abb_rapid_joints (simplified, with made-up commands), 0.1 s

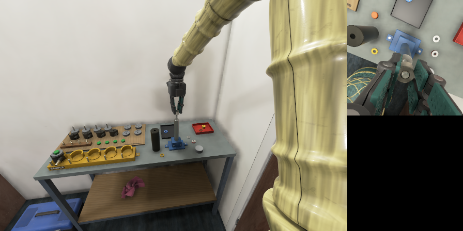R joints 155 10 -3 100 -10 -55 7, 730 -330 266, 0 0 -100, -15 -99 0, 21. Torso joints 505. Head -25 31. Camera 132 -38 618, 78 -36 -51, -42 -91 0
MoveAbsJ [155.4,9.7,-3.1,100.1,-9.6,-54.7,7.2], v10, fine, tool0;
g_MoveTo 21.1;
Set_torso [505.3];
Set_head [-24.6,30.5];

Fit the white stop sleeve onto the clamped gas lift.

MoveAbsJ [153.9,9.8,-3.2,101.3,-9.7,-52.0,7.2], v200, fine, tool0;
g_MoveTo 12.9;
